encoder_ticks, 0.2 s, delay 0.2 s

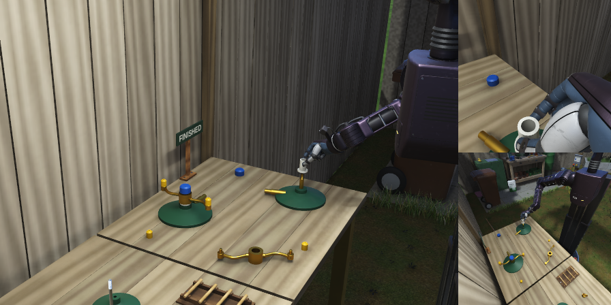R joints -30 67 -12 118 -11 -55 151, 378 -390 138, 60 21 -77, 32 -95 -1, 8, tips 12 25 104, 13 54 105, 5 38 53, -8 35 47, -18 35 43. Torso joints 850. Base. Camera 185 1286 849, 24 -89 -38, -96 -27 3
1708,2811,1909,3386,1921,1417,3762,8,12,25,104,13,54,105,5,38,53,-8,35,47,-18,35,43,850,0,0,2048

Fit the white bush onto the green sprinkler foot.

1725,2794,1896,3362,1920,1434,3752,0,14,40,99,15,40,100,5,38,53,-8,35,47,-18,35,43,850,0,0,2048
